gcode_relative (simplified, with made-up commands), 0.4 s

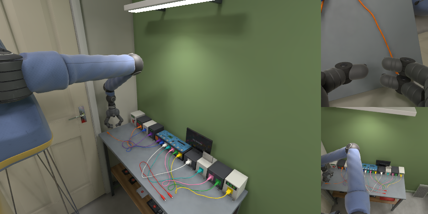R 680 204 80, -1 -1 -100, -87 49 0, 19, tips 0 -21 159, 15 20 160, -15 20 160. Base. Camera 37 -882 814, 69 60 -41, 66 -75 1

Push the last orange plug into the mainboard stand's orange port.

G91 G1 X-30.4 Y47.3 Z0.0 A0.1 B-0.3 C16.0 S18.8
